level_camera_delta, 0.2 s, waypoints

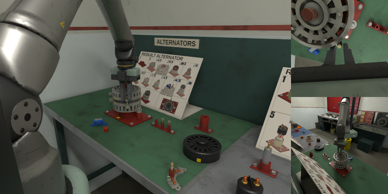R -83 277 822, 0 100 0, 94 0 -34, 18. Base. Camera 404, 0 32 95, 100 1 0

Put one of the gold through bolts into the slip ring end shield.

R502500498500474500506 B500500500
